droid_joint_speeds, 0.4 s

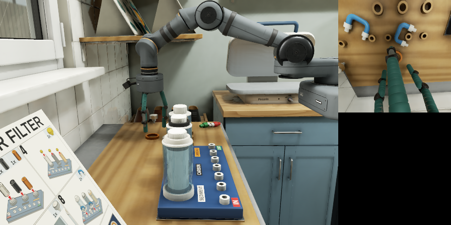R joints -8 17 58 63 -22 67 113, 693 -73 903, 1 -5 -100, -65 76 -5, 82. Torso joints 793. Base. Camera 540 948 1207, 8 -97 -24, -100 -7 -3

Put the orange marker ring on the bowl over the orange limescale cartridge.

[-0.03, 0.03, 0.11, 0.03, 0.05, -0.17, 0.06, 0.36, 0.000, 0.000, 0.000, 0.000]
